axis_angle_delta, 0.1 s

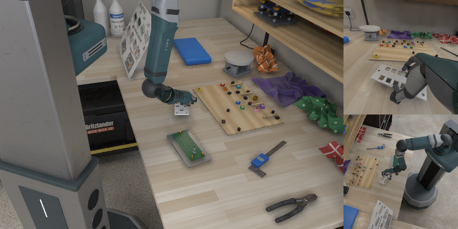R 466 -226 36, 56 19 -81, 32 -95 0, 32, tips 16 14 111, 16 79 110, 6 43 70. Base. Camera -562 -517 761, 77 25 -59, 32 -95 2

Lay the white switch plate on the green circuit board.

position: 0.1 0.0 2.2; gripper: 1.7; thumb: 0.1 0.7 -0.1; index: 0.1 -0.7 -0.2; middle: 0.0 0.0 -0.1
base: 0.0 0.0 0.0
